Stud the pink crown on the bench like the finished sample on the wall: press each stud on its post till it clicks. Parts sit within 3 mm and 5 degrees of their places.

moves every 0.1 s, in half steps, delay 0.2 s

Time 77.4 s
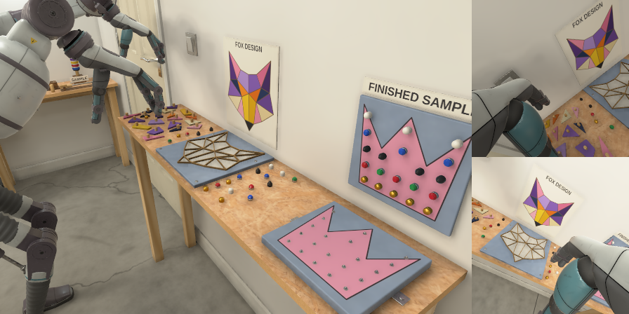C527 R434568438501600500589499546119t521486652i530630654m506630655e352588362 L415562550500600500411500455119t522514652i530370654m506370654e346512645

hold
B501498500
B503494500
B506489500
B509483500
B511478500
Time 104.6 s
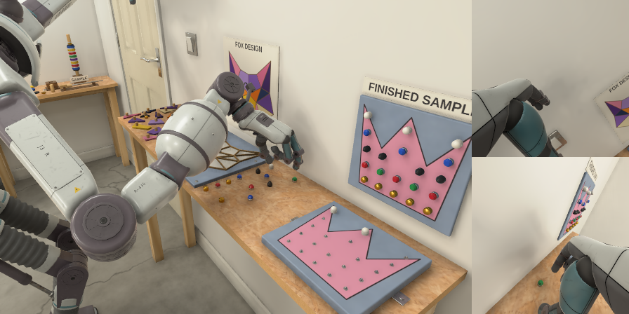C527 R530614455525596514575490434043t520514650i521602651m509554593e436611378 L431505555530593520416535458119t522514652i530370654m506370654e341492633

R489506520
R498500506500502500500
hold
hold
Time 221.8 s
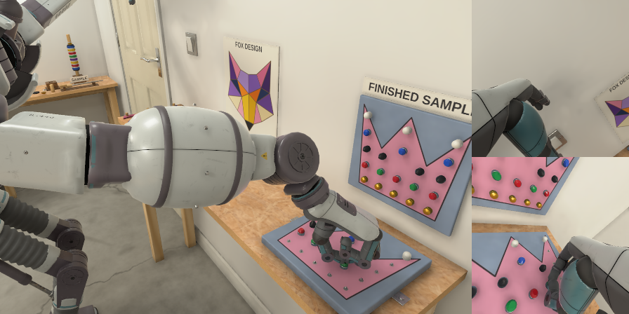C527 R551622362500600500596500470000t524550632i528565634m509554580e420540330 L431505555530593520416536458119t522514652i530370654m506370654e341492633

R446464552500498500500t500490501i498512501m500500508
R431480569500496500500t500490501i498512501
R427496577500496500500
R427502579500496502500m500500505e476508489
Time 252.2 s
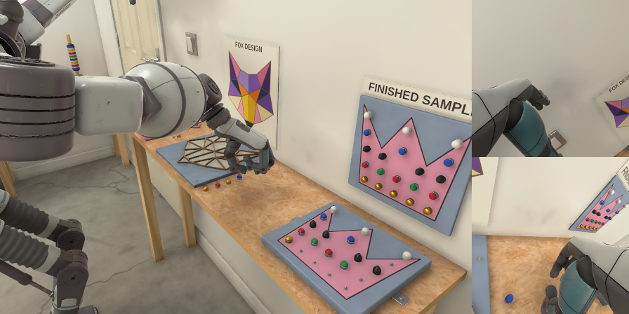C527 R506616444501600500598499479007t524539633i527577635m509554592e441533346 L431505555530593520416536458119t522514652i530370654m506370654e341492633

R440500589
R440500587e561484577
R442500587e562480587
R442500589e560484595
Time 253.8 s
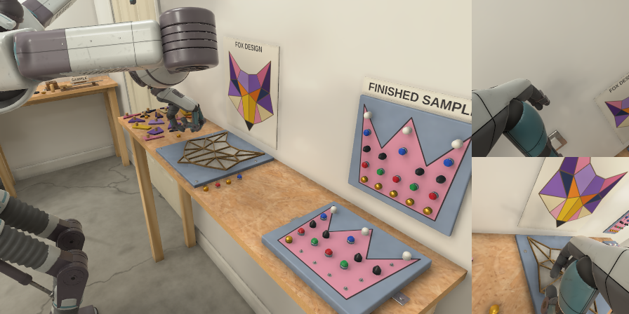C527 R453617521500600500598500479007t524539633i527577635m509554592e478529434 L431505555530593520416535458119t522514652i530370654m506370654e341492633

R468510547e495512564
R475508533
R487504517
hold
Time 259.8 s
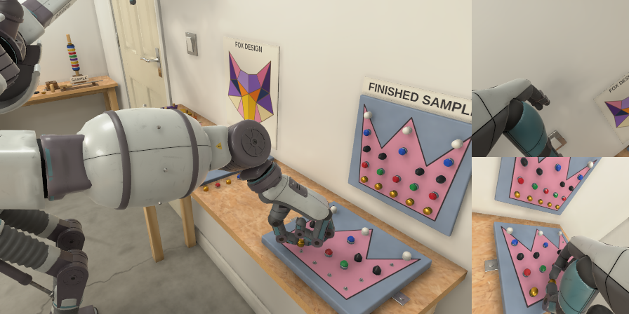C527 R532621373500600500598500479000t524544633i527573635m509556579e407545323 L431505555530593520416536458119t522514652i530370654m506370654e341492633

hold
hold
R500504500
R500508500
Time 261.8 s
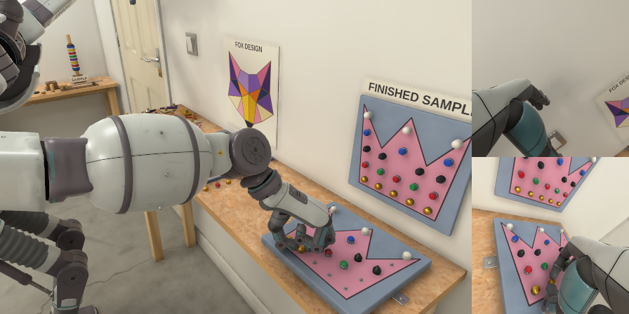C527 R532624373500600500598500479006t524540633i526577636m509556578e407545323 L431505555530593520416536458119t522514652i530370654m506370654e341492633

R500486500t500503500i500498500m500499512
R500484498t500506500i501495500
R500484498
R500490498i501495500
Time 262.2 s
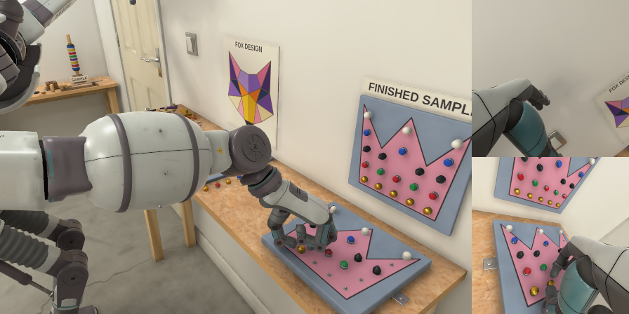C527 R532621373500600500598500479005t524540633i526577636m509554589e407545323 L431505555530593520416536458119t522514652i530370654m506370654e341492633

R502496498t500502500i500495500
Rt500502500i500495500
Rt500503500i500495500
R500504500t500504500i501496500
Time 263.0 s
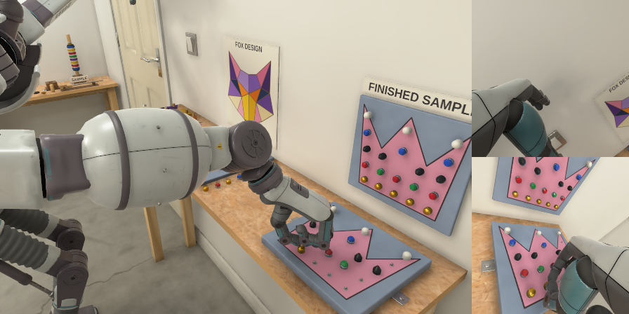C527 R532621372500600500598500479000t524549633i528566636m509555593e407545323 L431505555530593520416536458119t522514652i530370654m506370654e341492633

R500530498t500502498i500496498m500500496
R498536498t501506498i501494498
R498542498t501508497i501492497m500500496
Rm500500496
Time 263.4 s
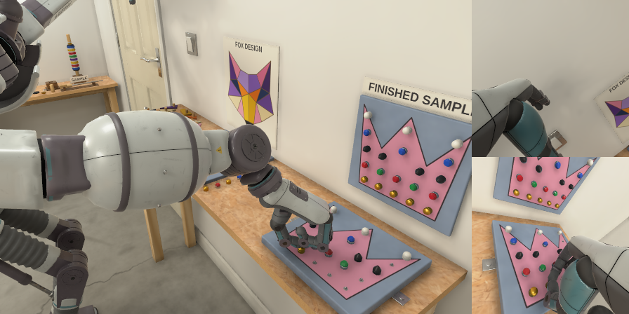C527 R533622373501600500598499479000t524549631i528565633m509555589e407544323 L430504555530593520416536458119t522514652i530370654m506370654e341492633

R498540496t502507499m500500496
Rm500500496
Rt501497503i499502503m499500508
R500536496t501500503i500500503
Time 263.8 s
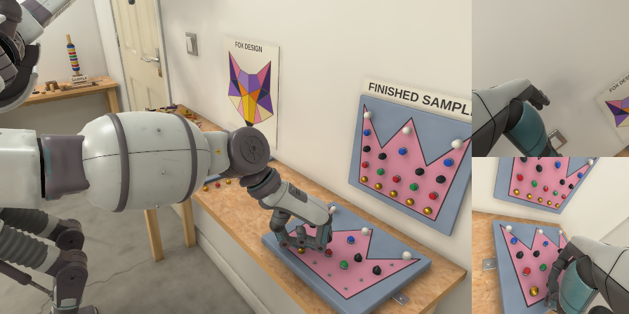C527 R532623373502600501598498479000t523549630i528565632m509555585e407544323 L430505556530593520416536458119t522514652i530370654m506370654e341492633

R500520496
R498500500t501495504i499508504m500500502e494508498
R489480513t501491503i498511503
R477462533t500490502i498512502
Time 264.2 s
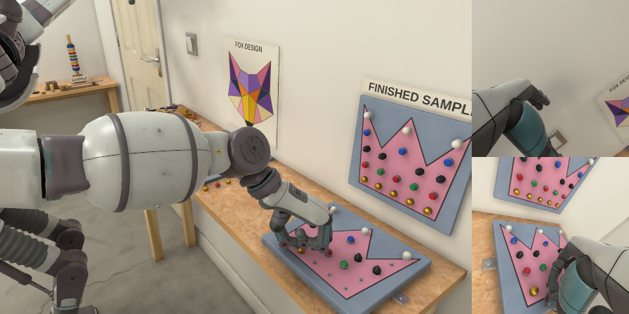C527 R532622373501600500598499479000t524549631i528565633m508555593e407545323 L430505555530593520416536458119t522514652i530370654m506370654e341492633

R461466560t500494500i499507500
R450482582502500500500
R446496590
R446500590502500502500e510502506
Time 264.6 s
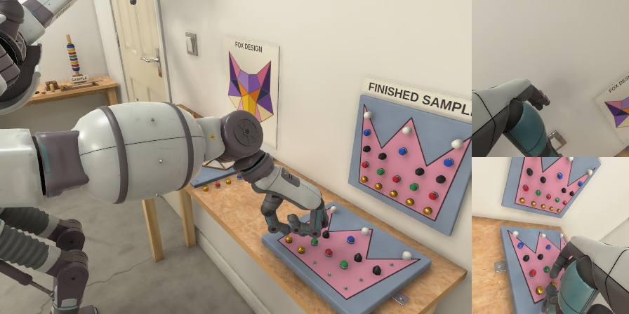C527 R526617382501600500598499479006t524539633i526577636m508554593e405545322 L431504555530593520416536458119t522514652i530370654m506370654e341492633

R444504591504500502500
R444500591
R442500591502500502500
R444500593504500502500
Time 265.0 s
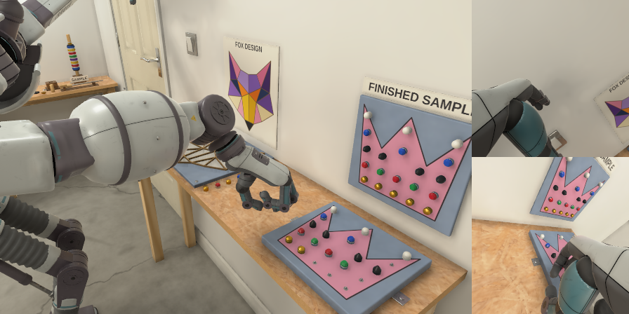C527 R514616402501600503598500478007t524539633i526578635m508554593e408544324 L431505555530593520416535458119t522514652i530370654m506370654e341492633

R446500592
R444502591502500502500
R444502591502500500500
R444502591504500500500
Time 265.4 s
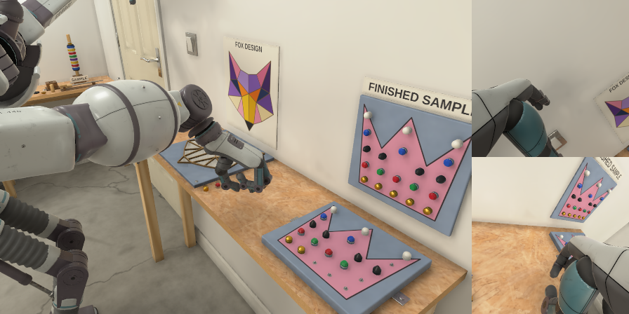C527 R501616422501600504598500478007t524539633i526578635m508554593e417541328 L431505555530593520416536458119t522514652i530370654m506370654e341492633

R444500591e570476545
R444500591502500502500e576470555
R446500590502502502500e581470565
R444502591502502502500e581476573
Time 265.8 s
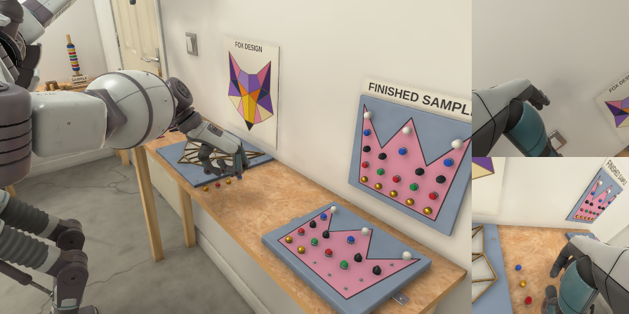C527 R489616442501600506598500478007t524539633i526578635m508554593e432536338 L431504555530593520416536458119t522514652i530370654m506370654e341492633

R444500593502500502500e584476582
R444500593502500502500e584474588
R444500591504500500500e581476603
R444500591
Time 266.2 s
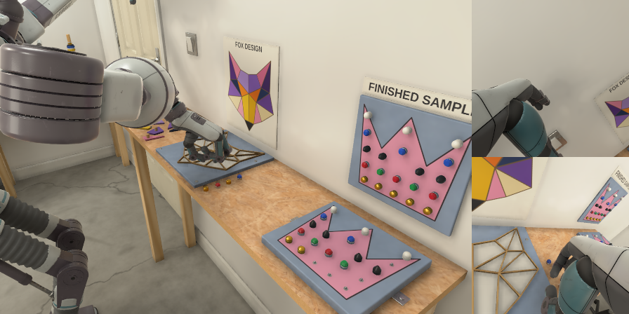C527 R476616462501600508597501477007t524539633i526578635m508554593e450531356 L431505555530593520416536458119t522514652i530370654m506370654e341492633

R444500591502500502500
R444500593502500502500e567490621
R444502591e560494632
R444502593502500500500e552500634
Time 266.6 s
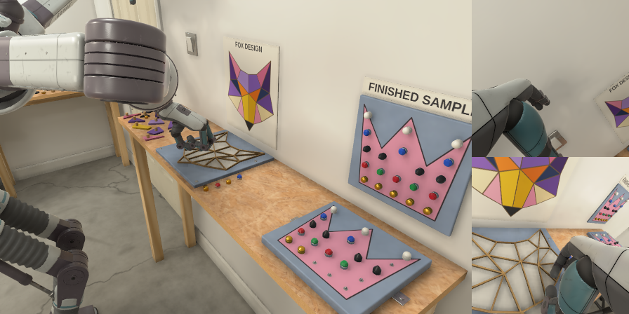C527 R464616482501600510597501476007t524539633i526578635m508554593e466528381 L431505555530593520416536458119t522514652i530370654m506370654e341492633

R442502593504500500500e544504630
R442502591e536508629
R444498591502500502500e524510631
R444498591502500502500e516510629
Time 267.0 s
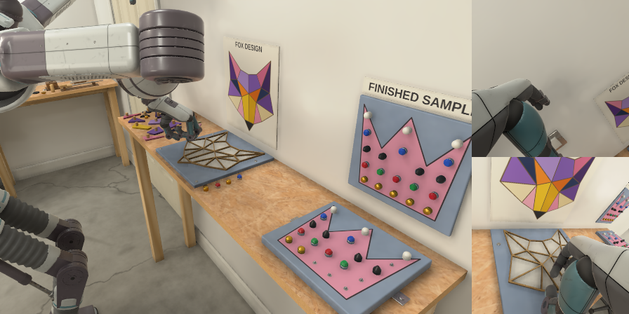C527 R452617502501599512597501476007t524539633i526578635m508554593e476529411 L431505555530593520416535458119t522514652i530370654m506370654e341492633

R444502591504500500500e508512630
R444500591e500512628
R444500591502500500500e493516622
R444500591e485516621
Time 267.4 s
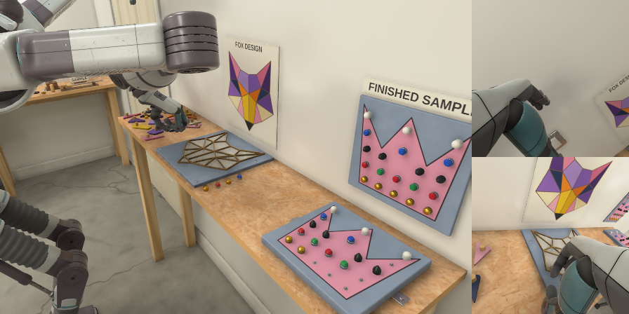C527 R438617525501599513597502476007t524539633i526578635m508554593e478531440 L431505555530593520416535458119t522514652i530370654m506370654e341492633

R442502591504500502500e479518615
R442500591e475522607
R444500591504500500500e469520605
R444500591e464516604
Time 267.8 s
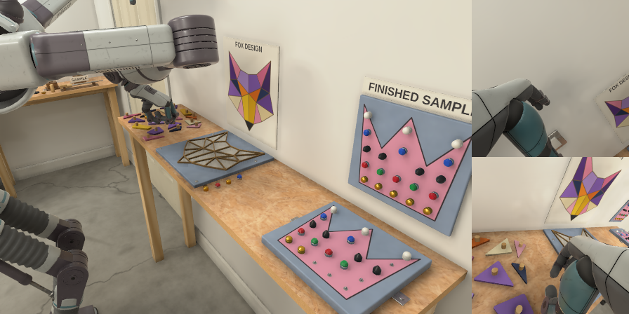C527 R427617543501599515597503476007t524539633i526578635m508554593e474535466 L431505555530593520416535458119t522514652i530370654m506370654e341492633

R444500591504500500500e460516598
R444500589e456514594
R444502589504500500500e452512590
R446504586e453538578
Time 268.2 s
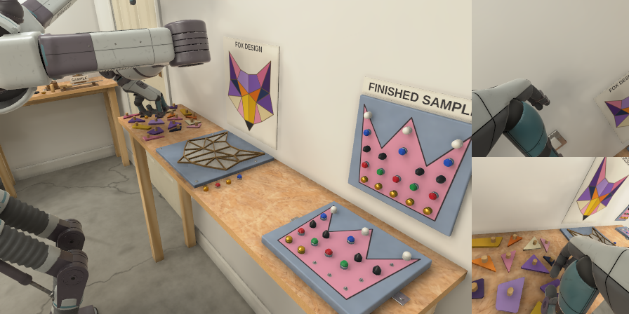C527 R414617563501599517597503475007t524539633i526578635m508554593e465538488 L431505555530593520416535458119t522514652i530370654m506370654e341492633

R451506576504500500500e459570560
R459510562e462586544
R472510547504502500500e467562533
R479510533e477524525
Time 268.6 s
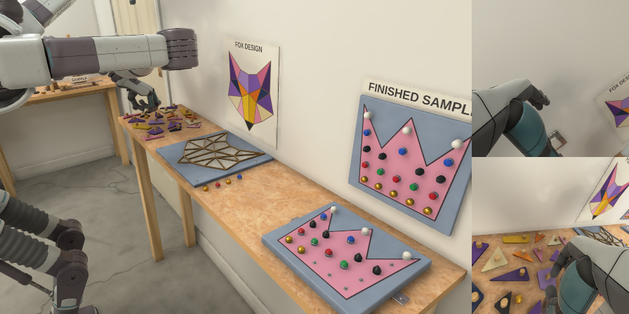C527 R403618580501598518597503475007t524539633i526578635m508554593e455551502 L431505555530593520416535458119t522514652i530370654m506370654e341492633

R489506517
hold
R500500500
hold
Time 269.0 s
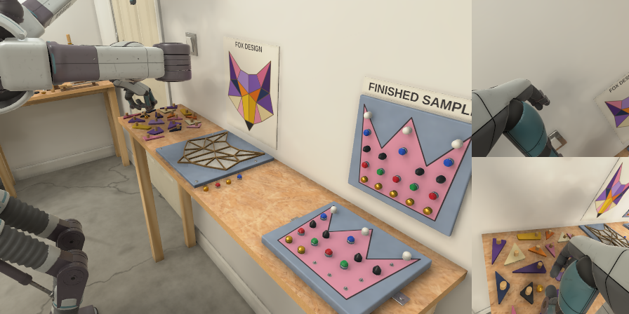C527 R399619587502598519597503474007t524539633i526578635m508554593e451554506 L431505555530593520416536458119t522514652i530370654m506370654e341492633

R500504502
R503520514e494530500
R505534524e490550500
R505538518e490548498
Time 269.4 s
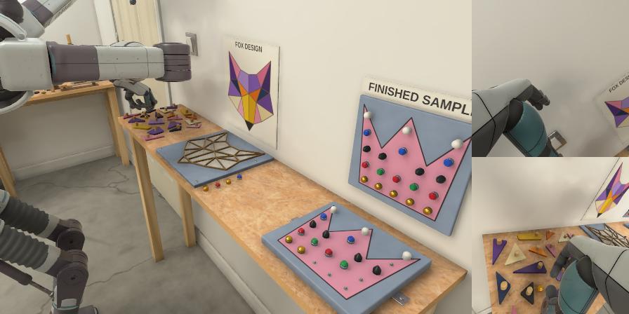C527 R399620587502598519597503474007t524539633i526578635m508554593e451557506 L431505555530593520416536458119t522514652i530370654m506370654e341492633

R502532506e492546494
R500524500e496540492
R500516500t500503500i500498500e496530494
R500510500t500506500i500495500e498516496
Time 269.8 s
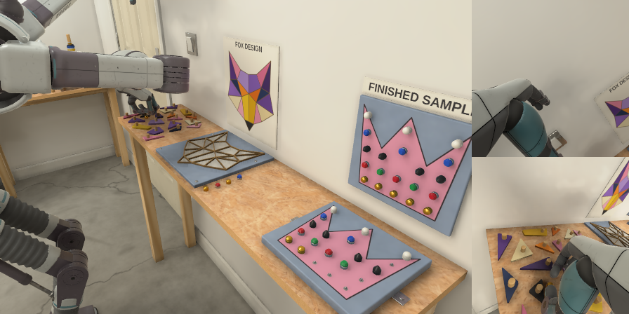C527 R400627590501598519597504474007t524539633i526578635m508554593e449567506 L431505555530593520416535458119t522514652i530370654m506370654e341492633

R500506500t500506500
Ri501495500
Rt500498500i500499500
Rt501501498i501496498m500500499
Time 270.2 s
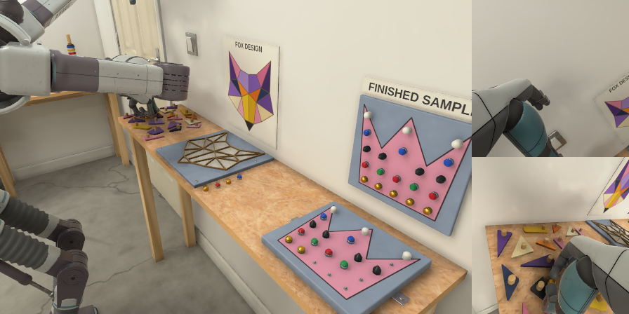C527 R400629590502598519597503474000t524544633i527574636m508554593e449569505 L431505555530593520416536458119t522514652i530370654m506370654e341492633

Rt501506496i501493496m500499496
R500498500t501510495i502490495
R500486500m500500496
R502472498t501511496i502490495m500500496e506470504
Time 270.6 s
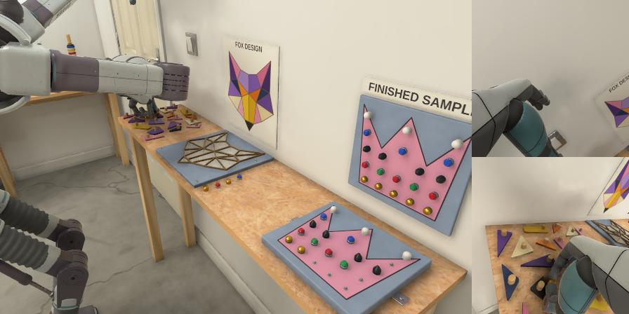C527 R400629590502598519597503474000t525543633i527573635m508554590e449569505 L431505555530593520416536458119t522514652i530370654m506370654e341492633

R507458488i502489495m500500496e516452497
R517452473m500500496e527448483
R532462449m500500496e540460458
R545478428e553448440
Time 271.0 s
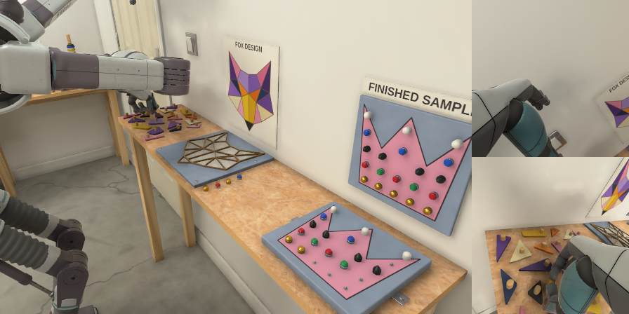C527 R401622589502598520597503475000t524544633i528573636m508554585e452560504 L431505555530593520416536458119t522514652i530370654m506370654e341492633

R554490416i501489494m500500496e555418434
R556496411e553414428
R556498409e548446416
R554502410m500502499e546478406
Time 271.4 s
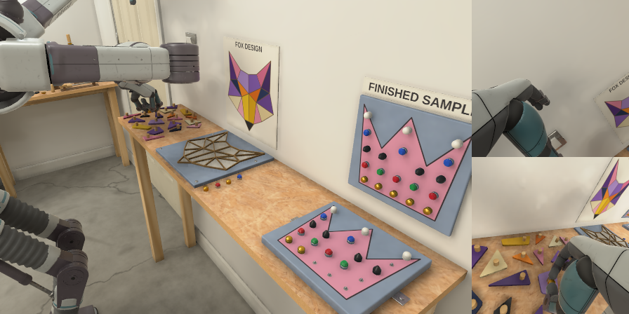C527 R411618573502598520597503475000t524544633i527572636m508554581e464546489 L431505555530593520416536458119t522514652i530370654m506370654e341492633

R556500409e542488400
R556500409e538488396
R556500411e531484395
R556500411e525482393
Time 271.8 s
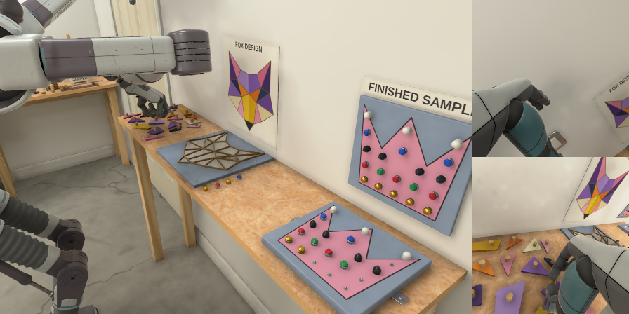C527 R423618553502598520597504475000t524544633i527572636m508556579e473542467 L431505555530593520416536458119t522514652i530370654m506370654e341492633

R554500412e521484387
R554500410e515486381
R556500409e507482380
R554500412498502500500e503486376
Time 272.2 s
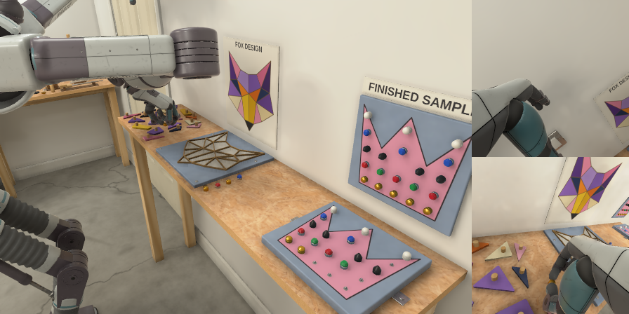C527 R437618531502598520597504475000t524544633i527572636m508556579e478538442 L431505555530593520416536458119t522514652i530370654m506370654e341492633

R554500412e495486374
R556500411e486486368
R554500410e476486369
R554498410e466504361
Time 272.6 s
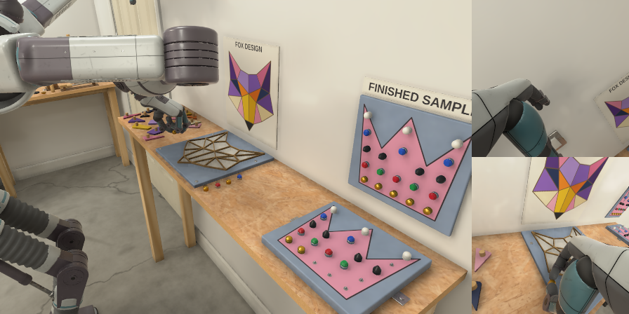C527 R447618514501598519596504474000t524544633i527572636m508556579e477535413 L431505555530593520416536458119t522514652i530370654m506370654e341492633

R554498410e456510362
R556500409e448500364
R556500411e440496372
R554500412500502498500e435500379
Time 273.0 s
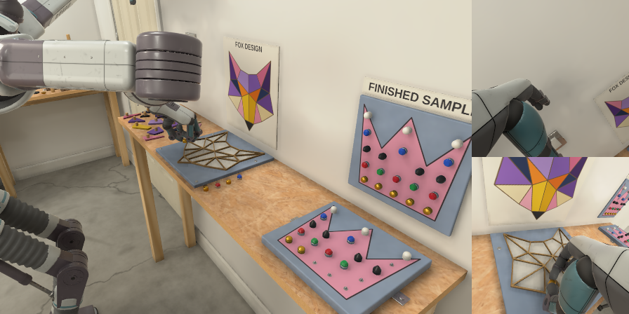C527 R459618494501598519596504474000t524544633i527572636m508556579e467535383 L431505555530593520416536458119t522514652i530370654m506370654e341492633

R552500410e427506383
R554498410e421502391
R556500409
R556500411
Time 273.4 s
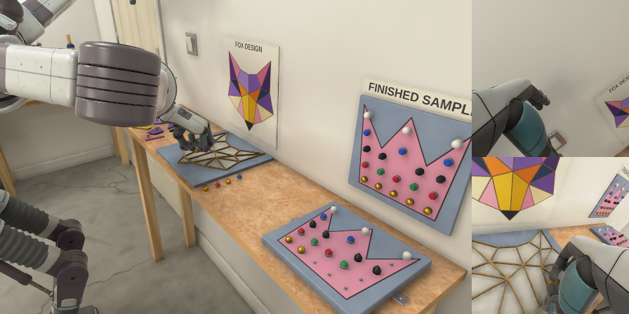C527 R471618474502598519596503473000t524544633i527572636m508556579e452535357 L431505555530593520416536458119t522514652i530370654m506370654e341492633

R554500412
R554500412500502500500
R554500410
R554500410
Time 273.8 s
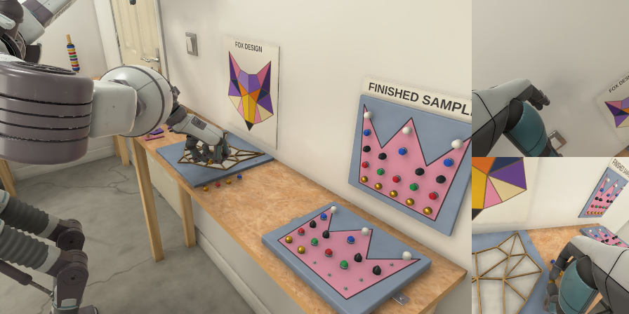C527 R483618454502598519596503473000t524544633i527572636m508556579e433538339 L431505555530593520416536458119t522514652i530370654m506370654e341492633

R554500410
R554500412t503511495
R554500412
R554500412e445512472
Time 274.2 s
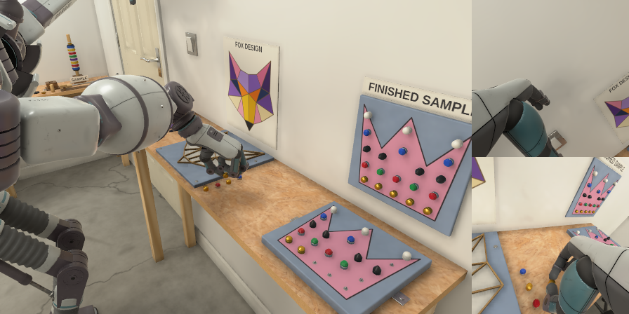C527 R495618435502598519596504473000t524544633i527572636m508556579e417540328 L431505555530593520416536458119t522514652i530370654m506370654e341492633

R554498410e451516478
R554498410e457512482
R554500412e469506487
R554502412500502500500e478502491
